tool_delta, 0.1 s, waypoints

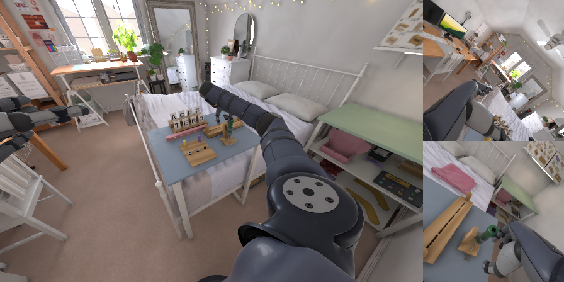R 70 415 675, 0 100 0, 92 0 38, 29, tips 15 15 124, 15 74 125, 6 44 74, -10 40 66, -22 39 60. L -245 96 195, 26 11 96, 97 -3 -26, 96, tips 15 12 123, 21 -106 124, 4 -106 125, -13 -107 122, -28 -104 102. Camera 586, 0 63 77, 100 0 0

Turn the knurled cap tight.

R518499502500500499501t499501500i501500500m500500500r500500500l500500500 L500499502500500500500
